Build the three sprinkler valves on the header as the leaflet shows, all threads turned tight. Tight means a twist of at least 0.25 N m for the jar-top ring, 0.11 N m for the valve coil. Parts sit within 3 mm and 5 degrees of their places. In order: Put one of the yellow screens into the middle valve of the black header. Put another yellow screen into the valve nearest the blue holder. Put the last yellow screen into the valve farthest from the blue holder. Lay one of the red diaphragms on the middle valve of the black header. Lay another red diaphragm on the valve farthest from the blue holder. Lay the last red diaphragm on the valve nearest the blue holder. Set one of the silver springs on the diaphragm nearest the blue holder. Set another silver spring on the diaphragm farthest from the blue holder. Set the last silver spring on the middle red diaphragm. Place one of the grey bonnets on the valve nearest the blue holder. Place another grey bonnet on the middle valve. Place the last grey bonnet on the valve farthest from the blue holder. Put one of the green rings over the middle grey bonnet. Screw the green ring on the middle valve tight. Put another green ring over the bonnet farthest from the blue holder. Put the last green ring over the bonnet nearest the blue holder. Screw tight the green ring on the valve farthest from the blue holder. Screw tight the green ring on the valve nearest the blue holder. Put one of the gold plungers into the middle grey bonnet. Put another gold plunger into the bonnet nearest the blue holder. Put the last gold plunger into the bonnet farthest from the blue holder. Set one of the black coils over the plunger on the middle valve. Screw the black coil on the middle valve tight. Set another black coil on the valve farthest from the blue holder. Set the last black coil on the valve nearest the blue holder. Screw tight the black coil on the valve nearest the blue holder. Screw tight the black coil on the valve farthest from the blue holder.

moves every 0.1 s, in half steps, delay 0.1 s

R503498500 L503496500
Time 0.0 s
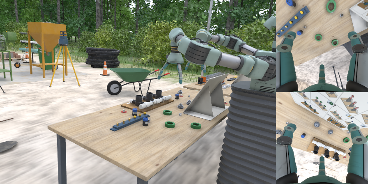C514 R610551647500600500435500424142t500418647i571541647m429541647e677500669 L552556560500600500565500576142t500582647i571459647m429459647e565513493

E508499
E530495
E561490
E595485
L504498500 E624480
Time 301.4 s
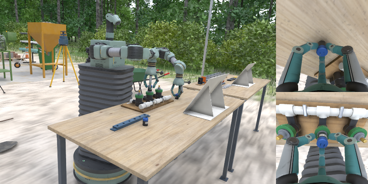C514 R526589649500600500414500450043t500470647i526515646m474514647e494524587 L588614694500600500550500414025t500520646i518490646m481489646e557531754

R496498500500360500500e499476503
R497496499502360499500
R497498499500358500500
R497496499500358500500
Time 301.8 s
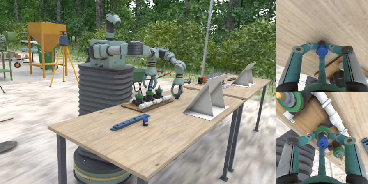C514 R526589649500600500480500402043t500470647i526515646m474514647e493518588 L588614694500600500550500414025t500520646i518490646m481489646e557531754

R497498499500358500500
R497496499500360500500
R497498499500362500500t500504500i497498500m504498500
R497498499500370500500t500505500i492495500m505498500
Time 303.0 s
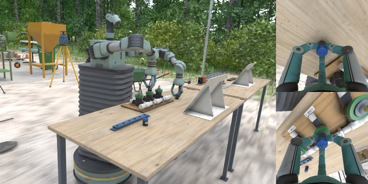C514 R526589649500600500596500472025t500480646i517510646m482510646e493509590 L588614694500600500550500414025t500520646i518490646m481489646e557531754

R497494499500572500500
R496496500500608500500t500512494
R496496500500626500500t500509496i487493493m513492493
R496494500500636500500i486493493
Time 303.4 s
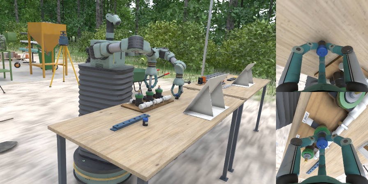C514 R526589649500600500575500434025t500480645i518510646m482511646e493510590 L588614694500600500550500414025t500520646i518490646m481489646e557531754

R497494502500638500500t500511495i483492491m515490491
R497496502500638500500t500513494i481490490m518489490
R497496502499638498500t500515493i478489488m520487488e502538492
R497494502499638498500
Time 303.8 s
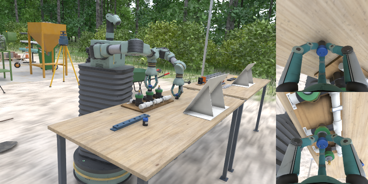C514 R526589649500600500502500400024t500480645i518509646m483511646e493515588 L588614694500600500550500414025t500520646i518490646m481489646e557531754

R497494502500638500500t500518491i475487485m523485485
R497494502500638500500t500523487i469484478m529481478
R497494502500640500500t500524486i468484477m530481477 Lt499489495i491506496
R497494502500640500500
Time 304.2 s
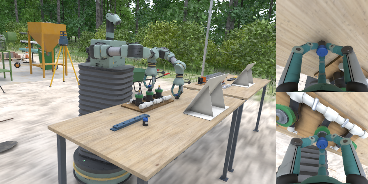C514 R526589649500600500428500431023t500481645i517509645m483510646e493522587 L588614694500600500550500414025t500520646i518490646m481489646e557531754

R497496502500638500500
R497498502500638500500
R497500502500638500500
R497504502500638500500i467484476m530480476
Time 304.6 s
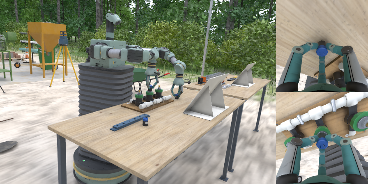C514 R526590649500600500400500507023t500481645i517509645m483510645e493528587 L588614694500600500550500414025t500520646i518490646m481489646e557531754

R497506502501638502500t500524486
R497508502501638502500i467484476
R498508501501638502500t500525485i466484475m531480475
R498510501500630500500
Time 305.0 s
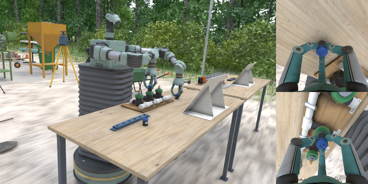C514 R526590649500600500438500579023t500481645i517509645m483510645e493535587 L587614694500600500550500414025t500520646i518490646m481489646e557531754

R498510501500620500500t500525485i465484474m532479474e499552506
R497508502500606500500e499546506
R497508502500592500500e499546510
R497508502500576500500i463487474m529477475e499538510
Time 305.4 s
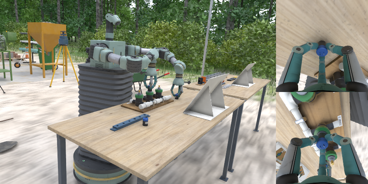C514 R526590649500600500504500600022t500482644i519506645m485512645e493542588 L587614694500600500550500414025t500520646i518490646m481489646e557532754

R496508500500564500500t500525485i461490474m527475476e497532507
R494508502500552500500i459493473m524472476e499524506
R494506502500540500500i459495474m523470476
R495506503500526500500t501525485i458497475m522468476
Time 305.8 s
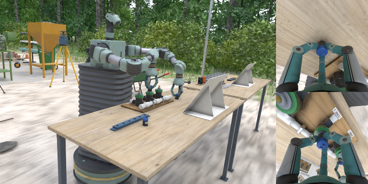C514 R526590648500600500540500592023t500482644i521500644m490516644e493546589 L587614694500600500550500414025t500520646i518490646m481489646e557531754

Rt501525485i458499475m521466475
Rt501525485i458501475m520465475
Rt501525485i457502475m519464475
Rt501525485i457503475m518463475
Rt501520489i464501481m517469481
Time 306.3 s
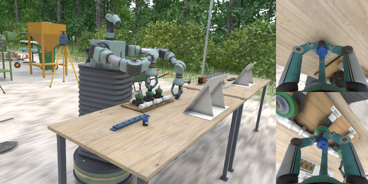C514 R526590648500600500546500589023t500482644i521500643m490516644e493547589 L588614694500600500550500414025t500520646i518490646m481489646e557531754

Rt500507497i487498495m508490495
R497504502t500499500i501500500m500501500
Rt500498500i501502500m498501500
Rt500498500i502503500m496501500
Rt500497499i503504500m496501500
Rt500493501i504510502m490501502
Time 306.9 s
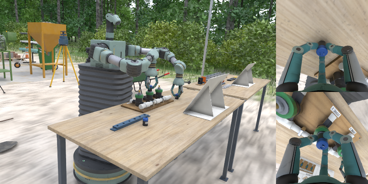C514 R526591649500600500547500588029t500478645i523500643m489519644e493548589 L588614694500600500550500414025t500520646i518490646m481489646e557531754

Rt500493502i502511503m488498503
Ri501509502m491497502
R497494499i500506501m495497501
R497490499m497498500 L497496499
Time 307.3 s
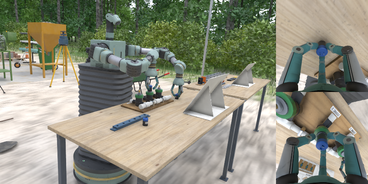C514 R526591649500600500547500588041t500471646i526511646m477517646e493548589 L588614694500600500550500414025t500520646i518490646m481489646e557531754

R497482499 L497488499
R497472499500498500500 L496480500502496499500
R498456501500486500500 L488462496502476499500
R497446499500472500500 L477448491500450500500
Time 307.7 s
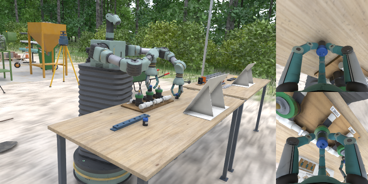C514 R526589649500600500547500588043t500471647i526514646m475515646e493546589 L587613694500600500551500414025t500520646i518490646m481489646e557531754

R495446489500454500500 L459432481500420500500t499489495i489506494m513510493
R493456474500442500500 L442422473500396500500t499487494i487507493m515512492
R491468449500434500500 L423412461500382500500t499485493i485509492m517513491
R488478425500432500500 L407410454500376500500t499484493i484510491m518513490
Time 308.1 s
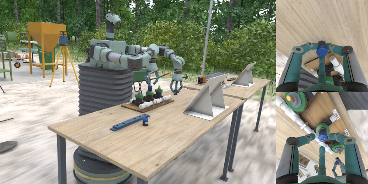C514 R526580647500600500525500597043t500471647i526514646m475515646e493538587 L582603692500600500581500441025t500520646i517490646m481490646e557526755

R488488399500432500500 L396408448500374500500t499484493
R485498379500432500500 L388412446501374502500t499485492
R483506364500432500500 L390416446501374502500t499486493i485509492m517512491
R482512355500432500500 L398426451501374502500e499474453
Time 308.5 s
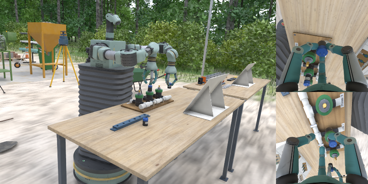C514 R524578632500600500485500599043t500471647i526514646m475515646e483531576 L565587683500600499599500511025t500520646i517490645m481490646e557520753

R481520351500430500500 L415438459500374500500t499485493m518513490e499484453
R483524350500430500500 L429452467500378500500t499485492i485510491
R483530350500430500500 L448468478500392500500t499485492
R484532351497430499500 L465480486499414503500t499485493m519513489
